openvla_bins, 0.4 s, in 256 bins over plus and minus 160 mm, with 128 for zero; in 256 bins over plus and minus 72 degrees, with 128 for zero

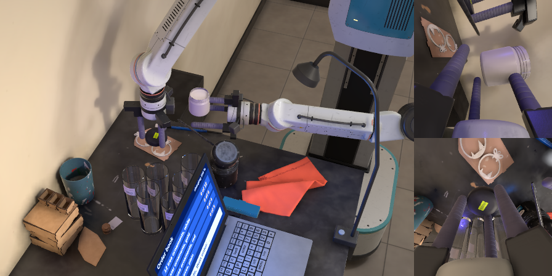R -143 -7 1533, -1 68 74, 50 -63 59, 60. L -32 -82 1599, -100 -6 5, 1 -69 -72, 71. Camera 1964, 1 -70 -72

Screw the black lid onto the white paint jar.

161 65 110 133 106 101 99 128 128 128 128 128 128 98
